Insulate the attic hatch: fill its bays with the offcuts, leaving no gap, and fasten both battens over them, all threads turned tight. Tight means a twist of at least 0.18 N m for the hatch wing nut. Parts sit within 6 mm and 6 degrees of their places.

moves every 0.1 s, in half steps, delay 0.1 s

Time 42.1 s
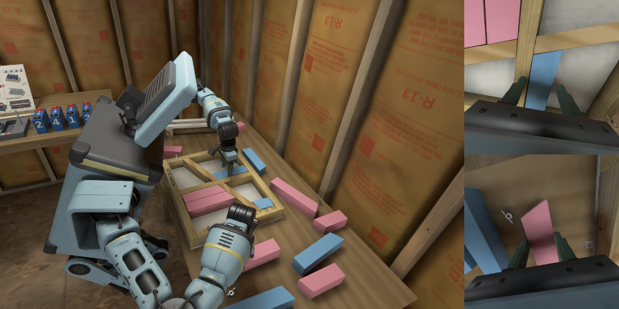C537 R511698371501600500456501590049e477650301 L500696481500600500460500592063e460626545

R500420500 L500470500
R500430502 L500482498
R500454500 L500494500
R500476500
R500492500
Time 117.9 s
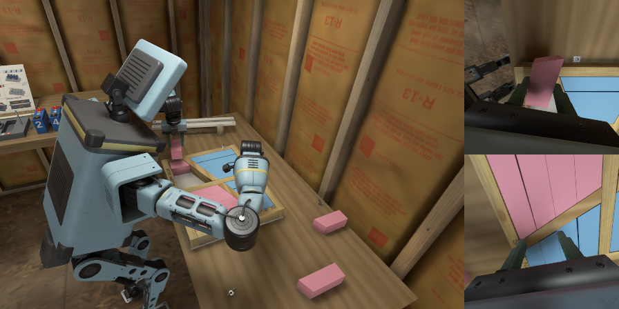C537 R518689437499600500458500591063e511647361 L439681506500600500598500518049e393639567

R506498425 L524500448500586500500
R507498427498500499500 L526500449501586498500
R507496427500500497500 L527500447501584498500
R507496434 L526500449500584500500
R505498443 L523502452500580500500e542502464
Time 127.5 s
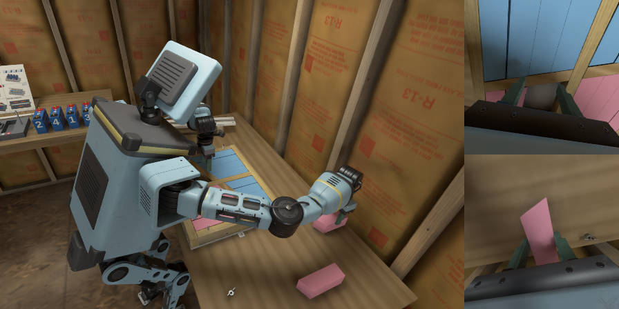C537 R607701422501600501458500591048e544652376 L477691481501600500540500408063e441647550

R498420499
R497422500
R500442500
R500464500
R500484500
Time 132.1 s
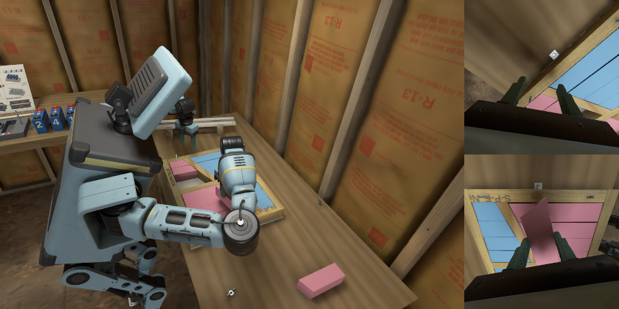C537 R500680431502600500427501432048e511641356 L450688520500600500584500445063e391646568

R408500587500424500500e501496614 L458500578500468500500
R408500587502426501500e492496614 L456500577500468500500
R409500585501426503500e483500615 L455500574502470501500
R411498586500426500500e475498613 L454498572502470501500
R416502579500432500500e466496609 L456500566500472500500
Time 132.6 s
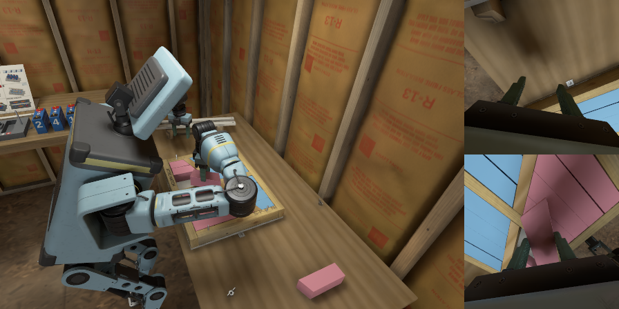C537 R477680452502600500482500402048e510640387 L440688539501600500595499470063e367645568

R424502572502440501500 L460500559500474500500
R441510555502452501500 L467500547500480500500
R460522537502466501500 L473500536500484500500
R481528520500482500500 L483500525502490501500
R494528508500494500500 L489500515502494501500
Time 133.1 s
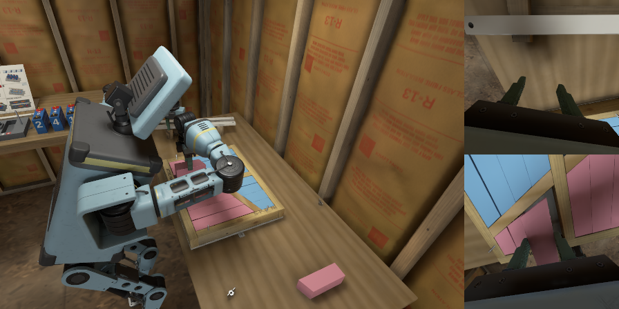C537 R458682470502600500537499407048e502641409 L429688555501600500600499493063e352643564

R499516502
hold
R500500500
hold
R500502500
R501508498502498501500
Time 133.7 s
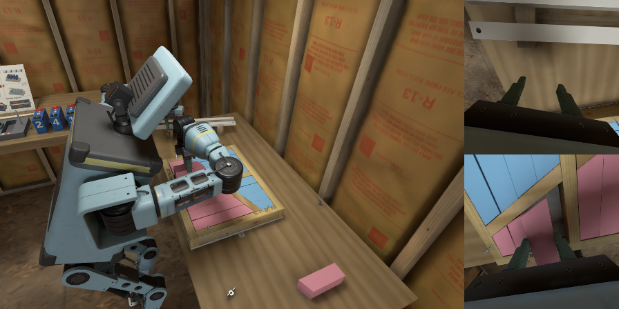C537 R456687472502600500542499409048e501643411 L427688557501600500600499497063e350643564

R502516496
R503522497
R503526499
R499530502
R497534503
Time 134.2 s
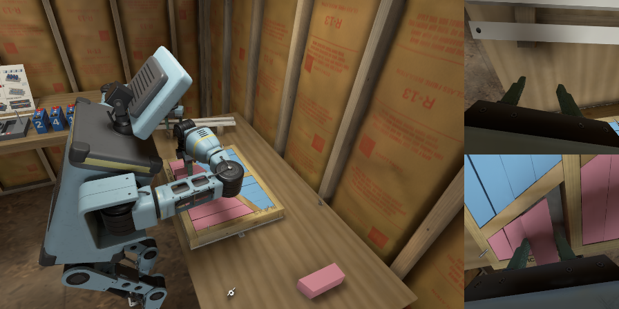C537 R456692472502600501542500409048e502646409 L427688557501600500600499497063e351643564

R495534507
R494530508
R494520508
R497512507
R498506504
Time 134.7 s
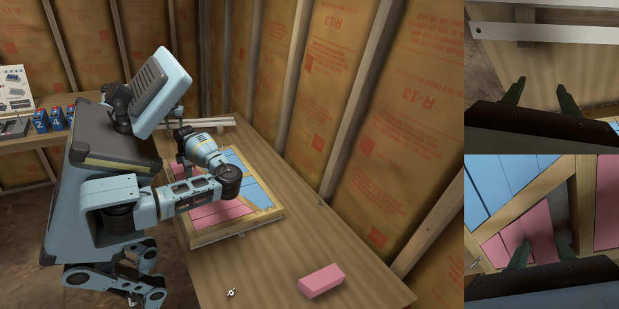C537 R455699474501600501542500409048e501650411 L427688557501600500600499497063e351643564

R497502501500500500515
hold
R500500500
hold
R500500500502500501500
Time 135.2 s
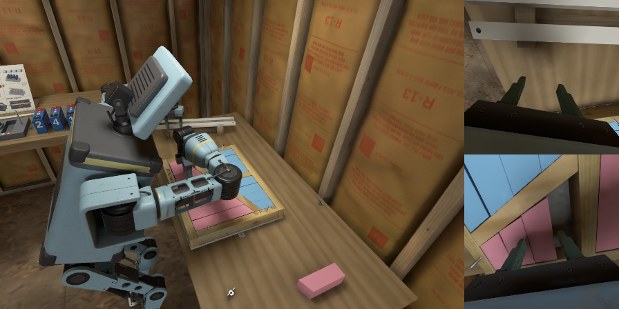C537 R455700474502600501542500409063e500651411 L427688557501600500600499497063e351643564

R499500497511500505500
R499502497518500508500
R499504497520500509500
R497504501518500508500
R494502508513500506500
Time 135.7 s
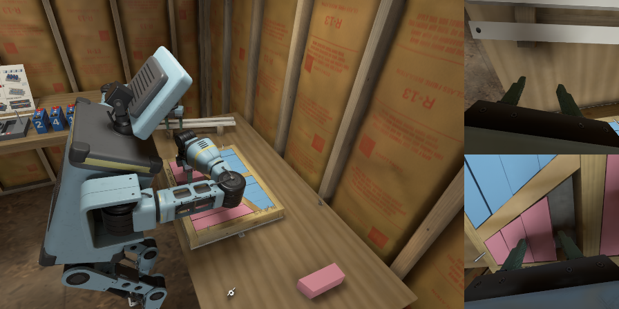C537 R454700474497599512542512410063e503654405 L427688557501600500600499497063e351643564

R493502512
R494500513
R495500511e495492511
hold
hold
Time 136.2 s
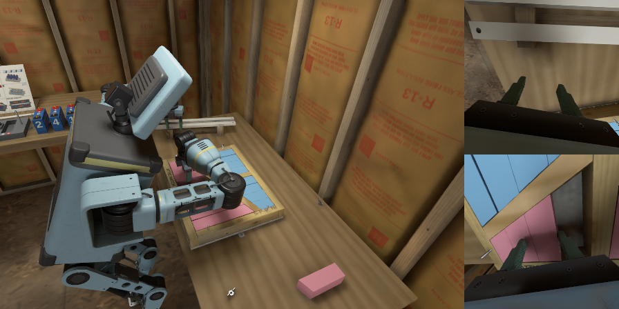C537 R453701476494598517542518411064e503655405 L427688557501600500600499497063e351643564

R502500496497500501500
R504496491496500500500
R506488492493500497500
R502480494492500494500
R502468496485500494500
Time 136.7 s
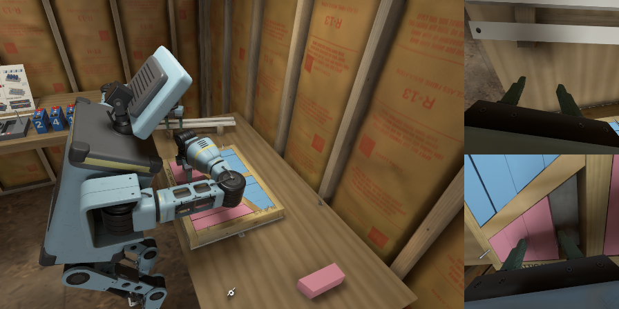C537 R454699475495599513542514411063e503653405 L428688557501600500600499497063e351643564

R502458494482500492500
R500462496485500494500
R500474496489500495500
R503486499
R500496500
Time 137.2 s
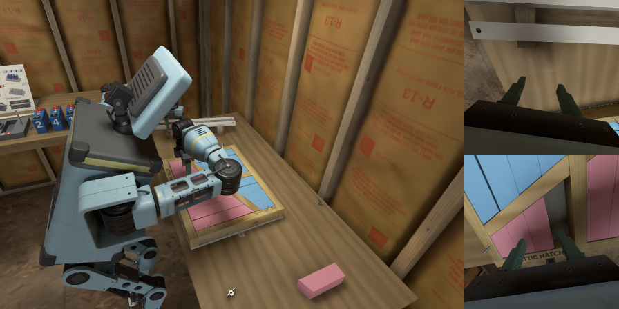C537 R454690474501600501543500409063e500645412 L427688557501600500600499497063e351643564

hold
hold
R510500491500508500500
R521500481500516500500
R540500463500528500500
R559500445500542500500
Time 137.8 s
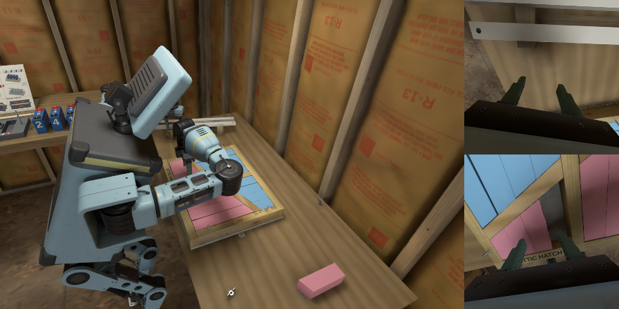C537 R456690472501600501537500407063e502645409 L427688557501600500600499497063e351643564

R577500426500556500500e539498404
R589500414500564500500e536496385
R595500410500568500500e529500377
R596500408500570500500e519502375
R596502408497570501500e509502378
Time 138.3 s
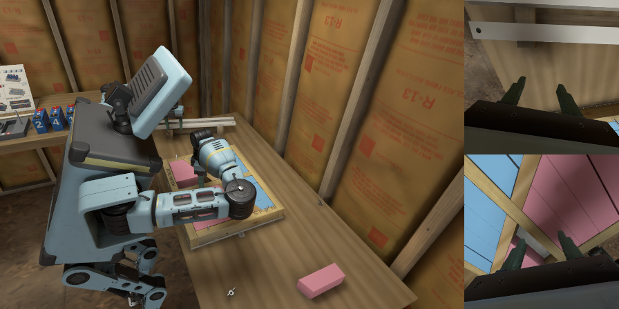C537 R477690452502600502486502401063e511645382 L428688557501600500600499497063e350643564

R596498408498570499500
R596500408498570499500
R597502407500570500500
R597500407500570500500
R596500408498570499500e474494415
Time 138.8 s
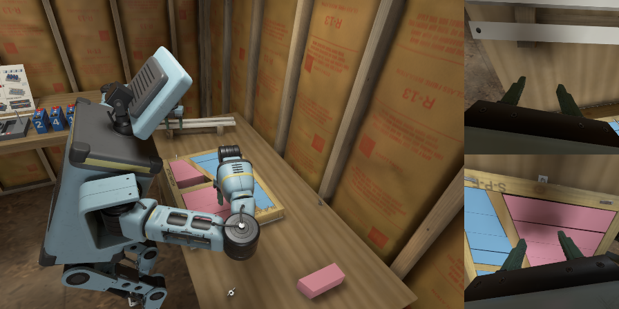C537 R503690428502600501427502431063e510646350 L427688557501600500600499497063e351643564

R596500408498570499500e472492427
R598500409500570500500e473496436
R596500408500570500500e475498448
R596500408498570499500e480498461
R596500408498570499500e484498471
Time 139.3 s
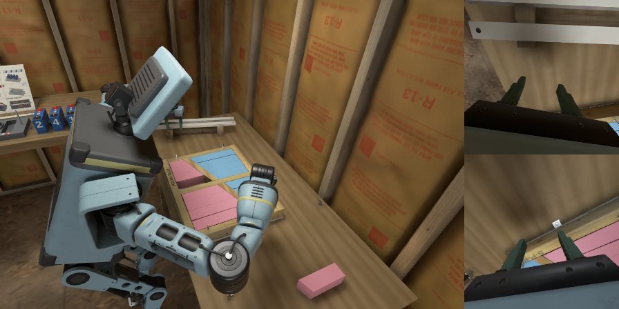C537 R530690403501600501400501492063e502646331 L427688557501600500600499497063e351643564

R596502408500570500500e486500477
R596498408501570498500e494496489
R596500408498570499500e498500499
R596500408498570499500e506498511
R594500414498568499500e512492523
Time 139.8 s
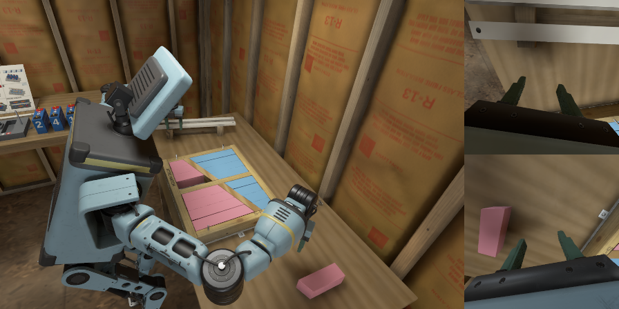C537 R556689378501600501417500555063e499645326 L427688557501600500600499497063e351643564

R582500426498558499500
R567498440499548497500
R546498459499532497500
R529500478501518498500
R514500493500508500500
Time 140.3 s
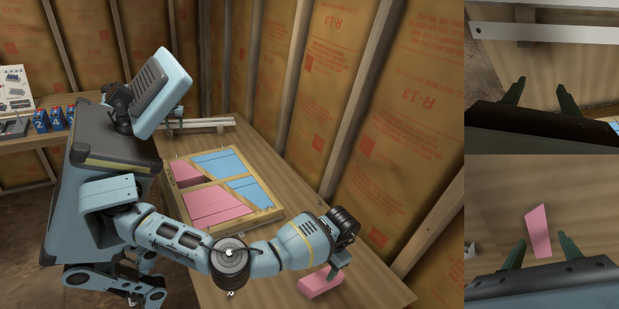C537 R577689360501600500454500589063e504644333 L428688557501600500600499497063e351643564

R504500500
hold
hold
hold
hold
hold
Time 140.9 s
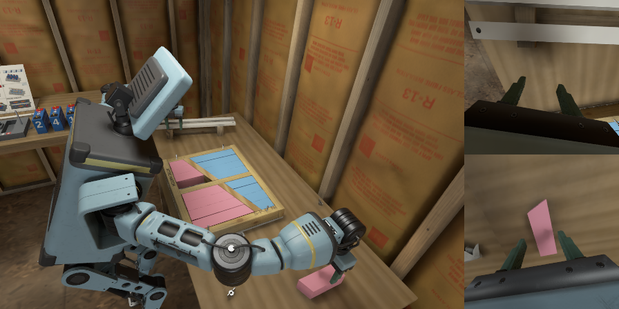C537 R578689359501600500457500590063e505644335 L427688557501600500600499497063e351643564

hold
R501516503
R500534504
R500550504
R499554502
R500546500
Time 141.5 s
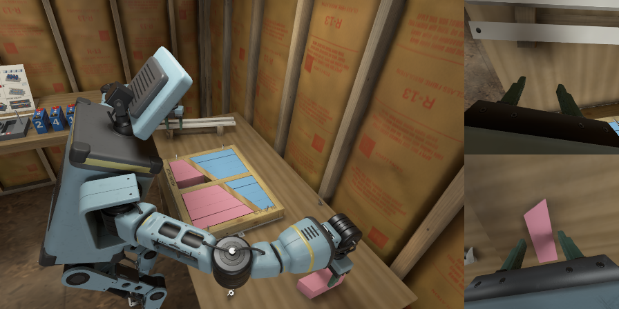C537 R579696360501600500457500590063e505647335 L427688557501600500600499497063e351643564

R500532500
R500516500
hold
hold
R500500500501500498483
hold
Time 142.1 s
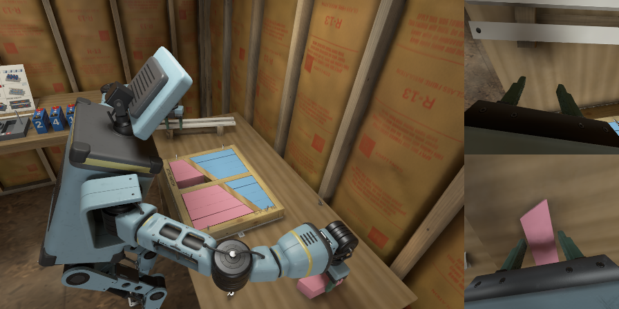C537 R579703360501600501457500590063e504650335 L427688557501600500600499497063e351643564

hold
hold
R500494500
R500482500
R500462500
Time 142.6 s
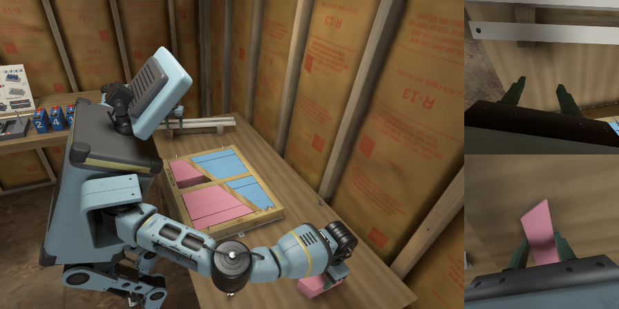C537 R579703360501600501457500590049e504650335 L427688557501600500600499497063e351643564

R500438500
R500424500e501462503
R499418502
R499432502
R500454500
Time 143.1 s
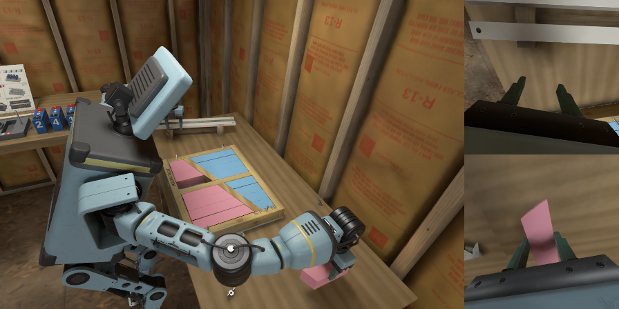C537 R578686360502600501457500590049e504642335 L427688557501600500600499497063e351643564

R500476500
R500490500
hold
hold
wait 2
R492500508500494500500
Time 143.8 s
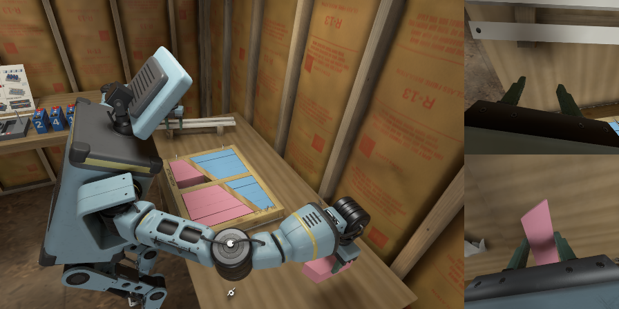C537 R578679359502600501457500590049e505640336 L427688557501600500600499497063e351643564

R483500519500484500500
R465500535500470500500
R447500551500458500500
R430500568500444500500
R416500579500434500500e484502471
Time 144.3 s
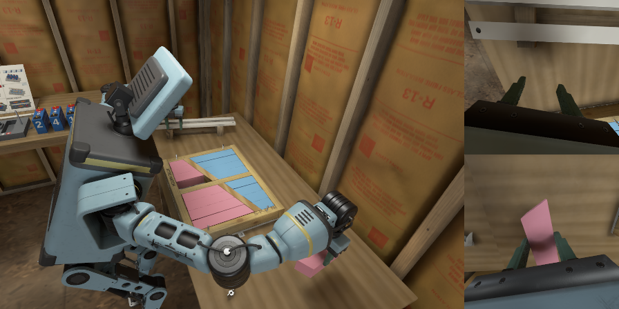C537 R571680367502600500439501579049e502641331 L428688557501600500600499497063e351643564

R410500588499428502500e488498482
R409500591499426502500
R406502592499426502500
R406498592502424501500
R407500591502424501500e512496523
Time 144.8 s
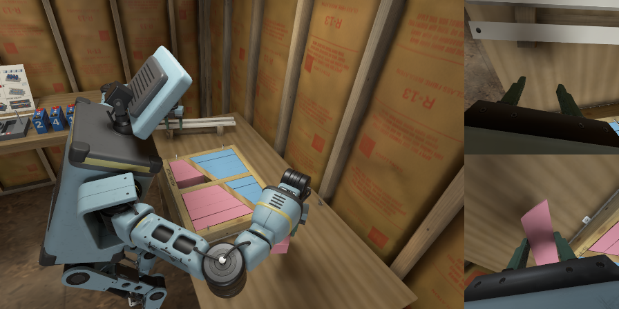C537 R549680387502600499405502532049e501642328 L427688557500600500600500497063e351643564

R406500592501424503500
R406500592501426503500
R408500593499426502500
R409500591500426500500
R407500591502426501500e525496574
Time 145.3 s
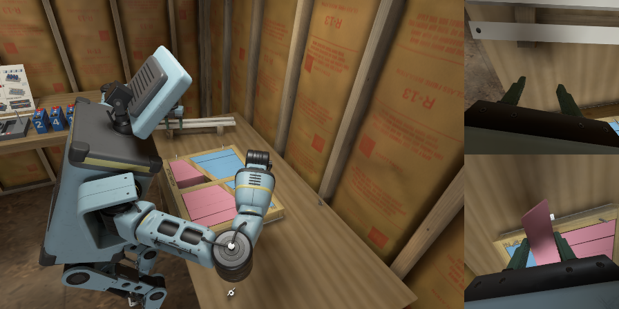C537 R520680413502600500410501456049e506642339 L427688557501600500600499497063e351643564

R408500589501426503500e523492584
R408500589499426502500e520494596
R407498591500426500500e514496604
R407500591502426501500e507500612
R407500591502426501500e499498615
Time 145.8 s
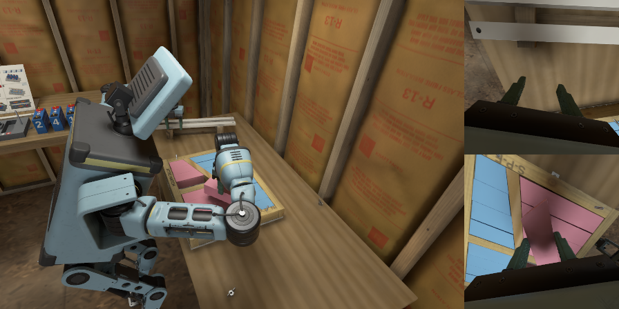C537 R498681435502600499454500411049e511641363 L427688557501600500600499497063e351643564

R409500590500428500500e490500620
R414500585500430500500e482496612
R419502576501436503500
R437510560502450501500
R456522542502466501500
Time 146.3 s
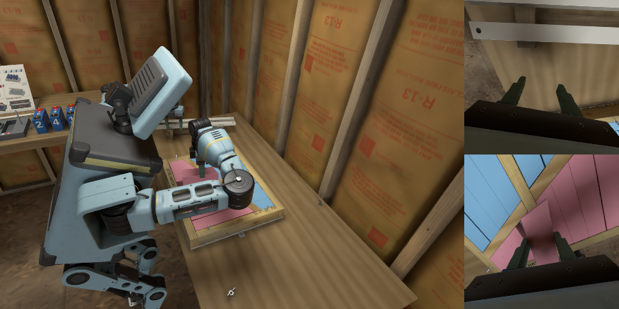C537 R471681460502600499526499403049e508640394 L427688557501600500600499497063e351643564

R478528521500482500500
R492528508500492500500
R499518502
hold
hold
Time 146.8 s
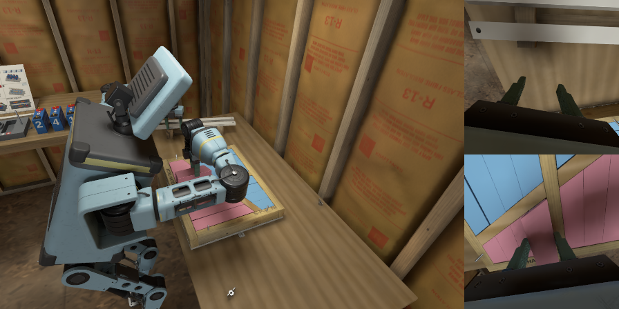C537 R465687466502600499543499410049e505644401 L427688557501600500600499497063e351643564

hold
hold
hold
R501500498
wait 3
R500506500502502501500
R501512498
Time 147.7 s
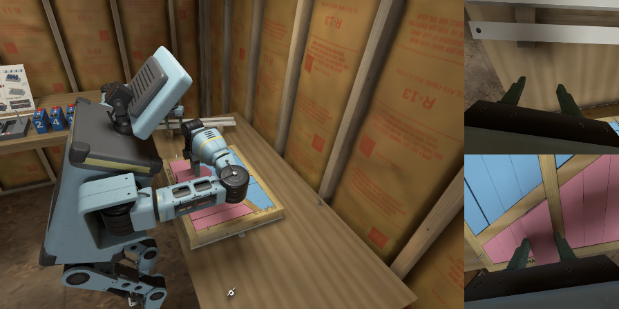C537 R465687466502600500542499409049e506644401 L427688557501600500600499497063e351643564

R501518498
R500518500
R500516500
R500512500
hold
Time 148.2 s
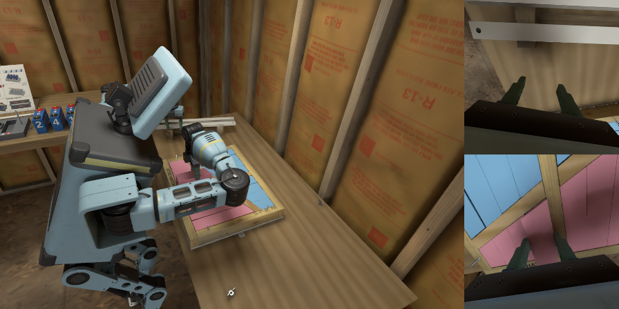C537 R465691465501600500542500409049e506647400 L427688557501600500600499497063e351643564

hold
hold
R500510500
R500520500
R500528500
